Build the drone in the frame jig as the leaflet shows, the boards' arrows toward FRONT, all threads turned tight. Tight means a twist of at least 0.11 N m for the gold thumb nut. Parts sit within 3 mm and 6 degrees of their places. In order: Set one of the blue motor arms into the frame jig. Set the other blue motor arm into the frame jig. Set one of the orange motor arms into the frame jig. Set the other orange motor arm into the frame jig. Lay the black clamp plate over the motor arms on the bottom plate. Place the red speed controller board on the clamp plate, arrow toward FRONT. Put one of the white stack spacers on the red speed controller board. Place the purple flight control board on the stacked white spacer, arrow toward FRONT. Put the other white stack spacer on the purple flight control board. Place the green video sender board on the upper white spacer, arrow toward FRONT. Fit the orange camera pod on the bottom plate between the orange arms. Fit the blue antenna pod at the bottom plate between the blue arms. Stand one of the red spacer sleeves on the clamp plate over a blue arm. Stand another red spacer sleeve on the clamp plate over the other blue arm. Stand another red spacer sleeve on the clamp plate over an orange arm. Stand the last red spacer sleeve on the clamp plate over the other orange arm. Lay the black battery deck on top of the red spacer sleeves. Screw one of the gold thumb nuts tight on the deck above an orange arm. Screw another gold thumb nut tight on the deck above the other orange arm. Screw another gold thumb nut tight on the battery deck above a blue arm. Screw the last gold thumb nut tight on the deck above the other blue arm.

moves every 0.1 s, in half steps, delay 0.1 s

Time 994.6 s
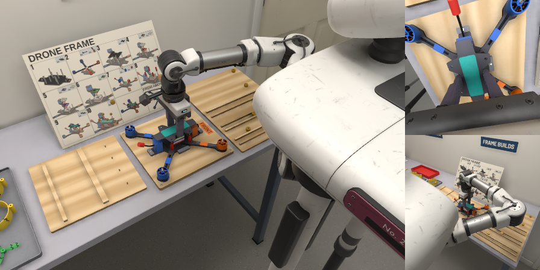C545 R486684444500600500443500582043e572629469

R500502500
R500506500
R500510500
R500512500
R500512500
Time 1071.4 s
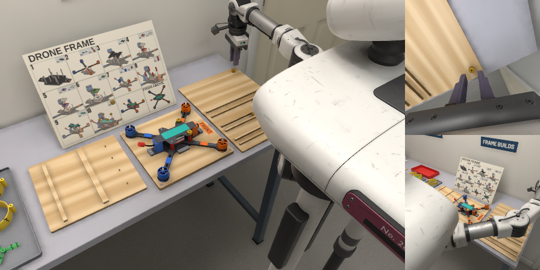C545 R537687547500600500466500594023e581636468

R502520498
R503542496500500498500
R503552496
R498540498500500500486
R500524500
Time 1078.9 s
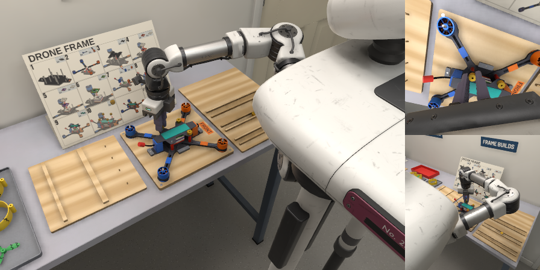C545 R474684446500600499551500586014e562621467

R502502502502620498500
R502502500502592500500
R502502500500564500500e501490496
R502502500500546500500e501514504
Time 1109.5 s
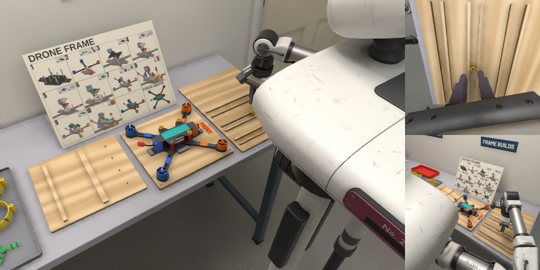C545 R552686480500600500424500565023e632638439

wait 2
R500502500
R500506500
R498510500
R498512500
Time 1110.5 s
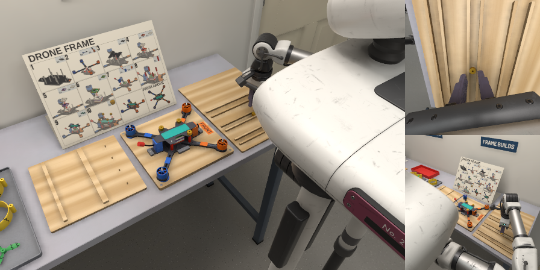C545 R552689480500600500424500565023e632640439

R500512502
R500512500
R500512500
R500512500
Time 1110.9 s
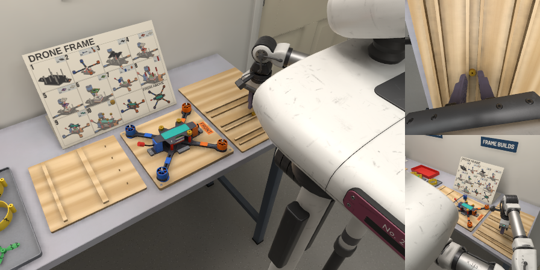C545 R552692480500600500424500565023e632641439

R500512500
R500512500
R500512500
R500512500
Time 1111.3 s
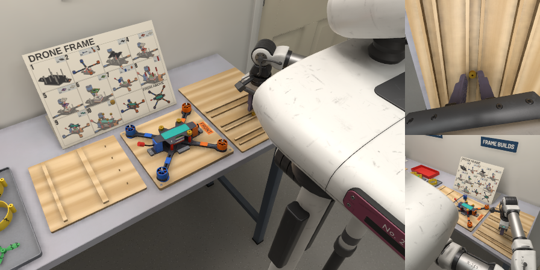C545 R552694480500600500424500565023e632642439

R500512500
hold
R500500500500500500503
hold
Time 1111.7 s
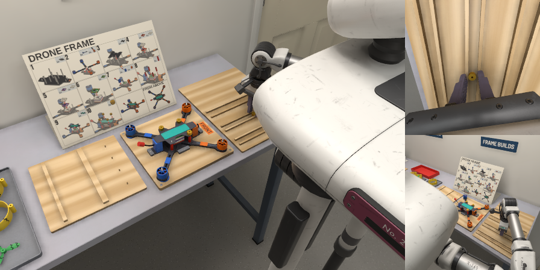C545 R552696480500600500424500565023e633643439

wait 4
R500500500500500500483
hold
R500500498
hold
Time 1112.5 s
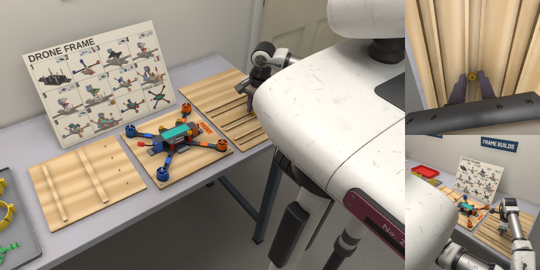C545 R552696480500600500424500565026e633643439

hold
hold
hold
hold
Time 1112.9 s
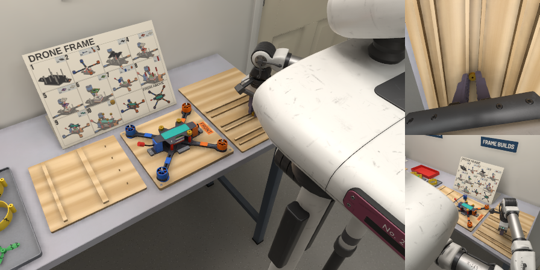C545 R552696480500600500424500565014e633643439

hold
R500500500500498500495
hold
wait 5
R498476500
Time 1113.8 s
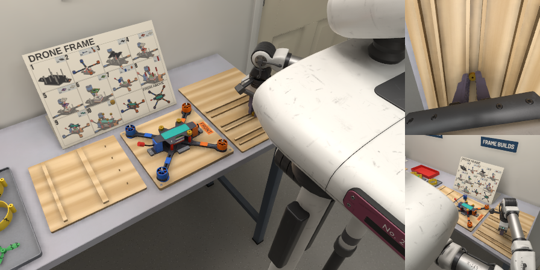C545 R552696480500600500423500564014e633643439

R494450497500498500500
R485428491500488500500
R473422483500476500500
R453432467500458500500
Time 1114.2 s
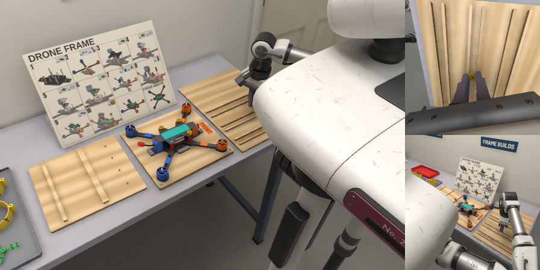C545 R549683478500600500419500558014e631637440

R434452453500440500500
R414476441500424500500
R403492434498416500500e435480555
R399500430498412500500e422468554
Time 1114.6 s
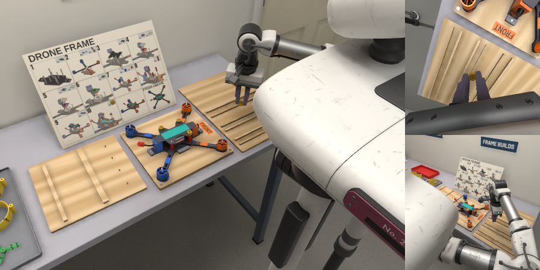C545 R536677468500600501402500520014e624633446

R401500430500412500500e416474553
R401500430500412500500
R399500430500412502500
R399502430498410500500
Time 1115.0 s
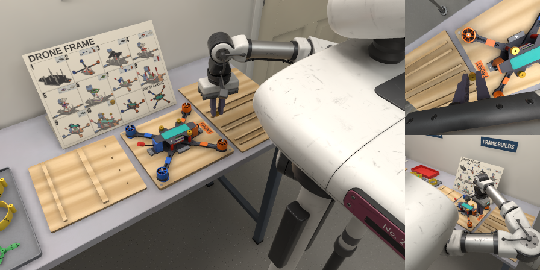C545 R513677453501600500412501452014e602629461

R399502430498412500500
R403502433500414500500
R408502436500420502500
R423504446500432502500
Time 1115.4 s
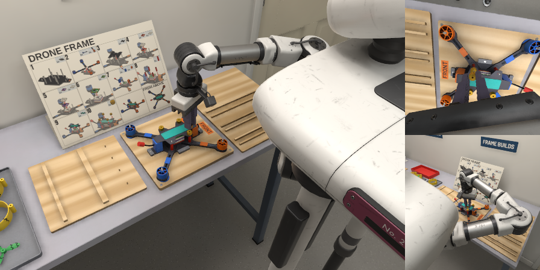C545 R493677439501600500456501410014e577630468

R439510458498446500500
R464518475500466500500
R482520486500484500500
R494514497500494502500
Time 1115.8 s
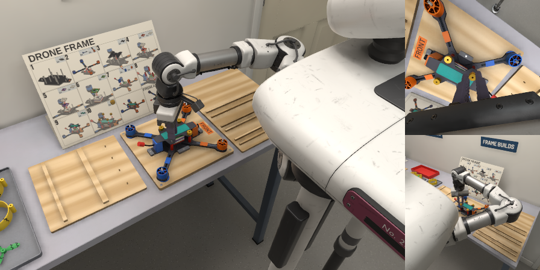C545 R484680433501600500481501402014e566632470

hold
hold
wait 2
R500502500500502500500
R500504500500504500500
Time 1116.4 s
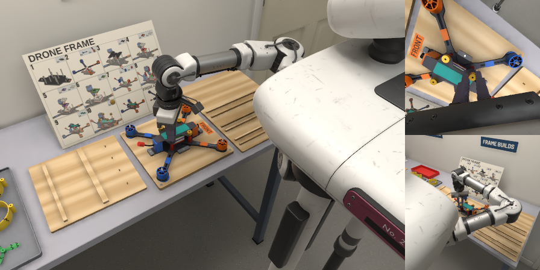C545 R484681433500600500482500402014e566633470

R500508500
R500510500
R500510500
R500510502
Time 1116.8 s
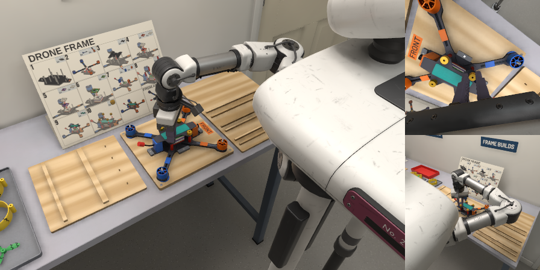C545 R484683433500600500481500402014e566634470

hold
R500504500
R500500500
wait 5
R500500500500524500500
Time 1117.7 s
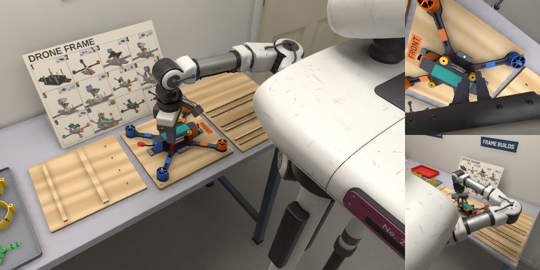C545 R484683433500600500481500402014e566634470

R500502500500552500500
R500502500500584500500
R498502500500606500500
R498502500500618500500
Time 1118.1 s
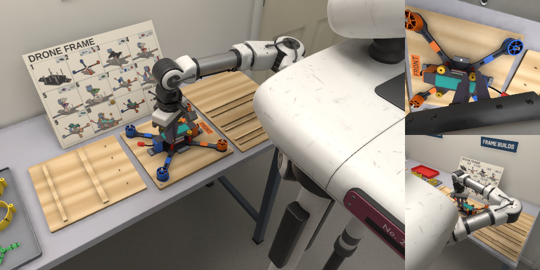C545 R484683433500600500434500425014e566631469

R498502500502622500500
R498502500502622500500
R498502500500622500500
R498502500500622500500
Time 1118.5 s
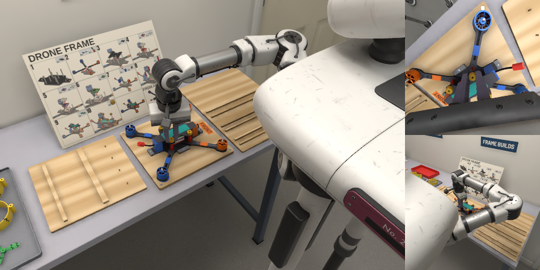C545 R483683433500600500400500500014e566625468

R498502502500622500500
R498502502500620500500
R500502502500616500500
R500502502502590500500
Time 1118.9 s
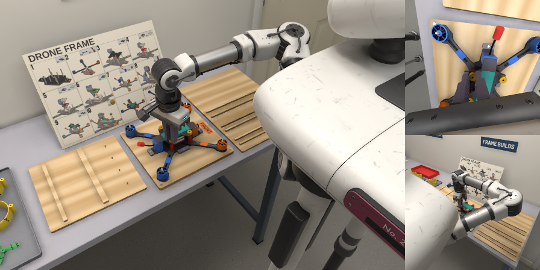C545 R483683433500600500426501567014e567620467

R500502502502562500500
R500502502500544500500
R500502502500540500500
R500502502500540500500
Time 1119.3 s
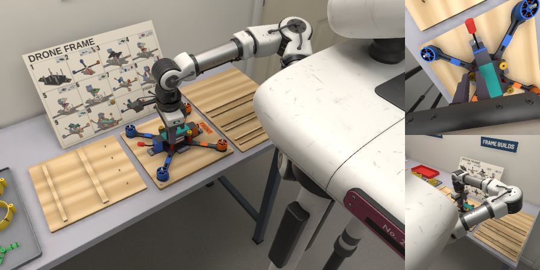C545 R483683433500600500462500592014e567616466

R500502502502546500500
R500502502502572500500e500506502
R500502502500600500500e500508502
R500502502500616500500
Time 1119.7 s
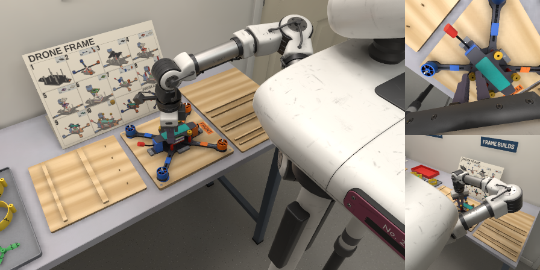C545 R483683433500600500513500599014e567615466

R502502502500620500500e500502500
R502502502502622500500e502506502
R502502502500622500500e502504500
R502502502500622500500e502508502
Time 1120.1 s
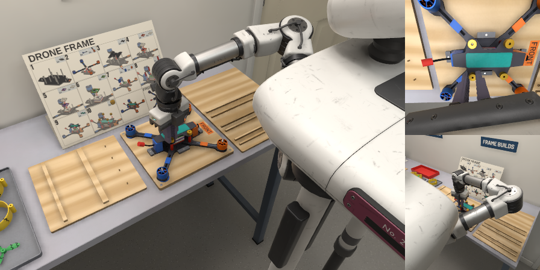C545 R483683433500600500583500556014e567614466

R502502502500622500500
R502502500500622500500e500496498
R502502500500618498500e498500500
R502502500500598498500e500504502
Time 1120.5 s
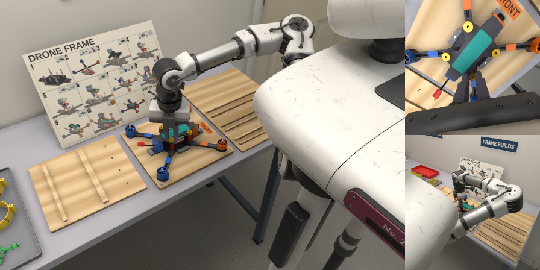C545 R483683433500600500597500475014e568614466

R502502500500568500510
R500502500500516500500
R500502500500464500500
R500500502500416500500
